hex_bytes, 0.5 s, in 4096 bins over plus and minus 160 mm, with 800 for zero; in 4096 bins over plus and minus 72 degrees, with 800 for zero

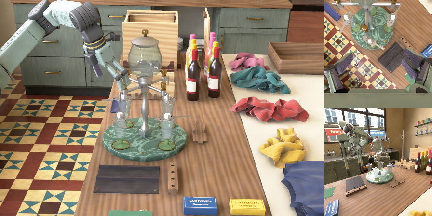R -152 558 1423, 28 92 27, 70 0 -72, 120. Base. Camera 858, 1 42 91, 100 -2 0

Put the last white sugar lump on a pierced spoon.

done
